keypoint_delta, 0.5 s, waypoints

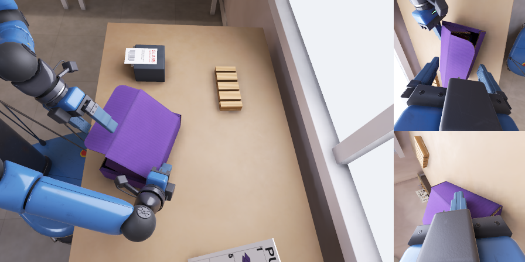R -30 715 255, 21 59 78, -16 81 -57, 0. L -206 583 316, 51 85 -15, -81 53 23, 94. Base. Camera 769, 7 88 47, 100 -8 0

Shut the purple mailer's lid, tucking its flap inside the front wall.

R500502499502494503501502498 L490470502537479491479510508 B501500500
